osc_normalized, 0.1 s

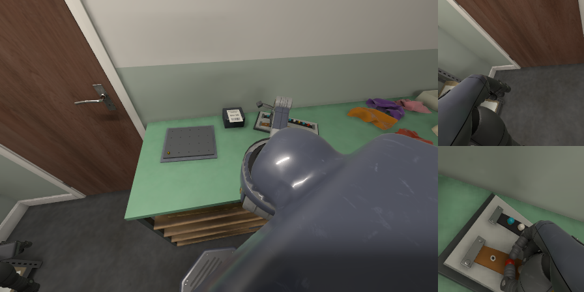R 286 -782 29, 0 0 -100, 32 -95 0, 2, tips 17 34 106, 18 57 108, 7 45 63, -10 43 56, -22 42 51. L 442 219 150, 0 0 -100, -100 0 0, 96, tips 15 12 123, 21 -106 124, 4 -106 125, -13 -107 122, -28 -104 102. Base. Head -50 48. Camera 83 -61 599, 43 -51 -75, -76 -65 0

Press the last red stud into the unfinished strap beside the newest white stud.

[0.000, 0.000, -0.007, 0.000, 0.000, 0.000, 1.00, 0.001, 0.019, -0.010, 0.003, -0.016, -0.013, 0.000, 0.000, 0.000, 0.000, 0.000, 0.000, 0.004, 0.000, 0.006, 0.000, 0.000, 0.000, 0.000, 0.000, 0.000, -1.00, 0.000, 0.000, 0.000, 0.000, 0.000, 0.000, 0.000, 0.000, 0.000, 0.000, 0.000, 0.000, 0.000, 0.000, 0.000, 0.000, 0.000, 0.000, 0.000, 0.000]
